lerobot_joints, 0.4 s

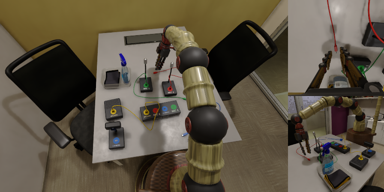R joints -6 48 23 44 12 68 -106, 799 131 81, -6 19 -98, -96 -29 1, 28. Torso joints 128. Base. Head 3 58. Camera 50 197 854, 52 3 -85, 5 -100 0
{"j1.pos": -5.6, "j2.pos": 47.8, "j3.pos": 22.9, "j4.pos": 43.9, "j5.pos": 12.0, "j6.pos": 68.1, "j7.pos": -106.1, "grip.pos": 21, "t1.pos": 127.7, "forward.pos": 0.0, "left.pos": 0.0, "turn_left.pos": 0.0, "pan.pos": 3.1, "tilt.pos": 58.1}

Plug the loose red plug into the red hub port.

{"j1.pos": -5.6, "j2.pos": 48.0, "j3.pos": 23.0, "j4.pos": 43.9, "j5.pos": 12.1, "j6.pos": 67.8, "j7.pos": -106.3, "grip.pos": 21, "t1.pos": 127.8, "forward.pos": 0.1, "left.pos": 0.0, "turn_left.pos": 0.0, "pan.pos": 2.9, "tilt.pos": 58.1}
